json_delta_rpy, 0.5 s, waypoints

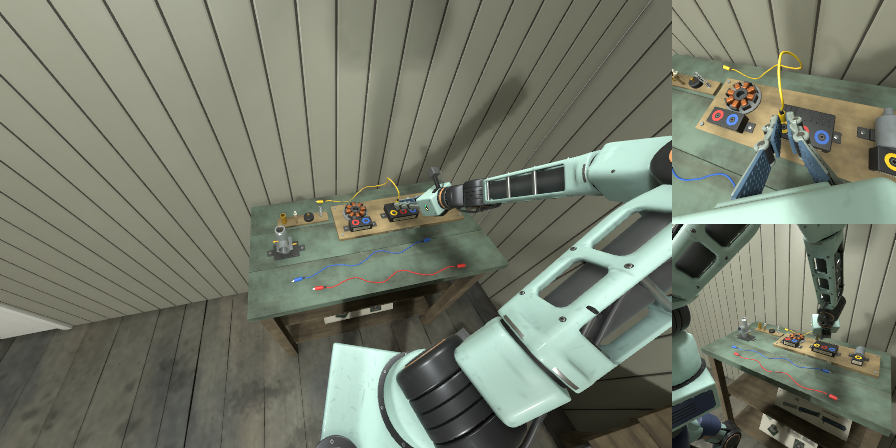R 594 -12 105, 51 49 -71, 75 -66 8, 11. Base. Camera -4 145 683, 63 9 -77, 14 -99 0

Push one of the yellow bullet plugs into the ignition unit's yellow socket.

{"arm": {"position": {"x": -1.9, "y": 0.8, "z": -21.7}, "rotation": {"roll": -0.4, "pitch": 0.0, "yaw": 0.2}, "grip": 0.00}, "base": {"forward": -0.4, "left": -0.1, "turn_left": 0.0}}
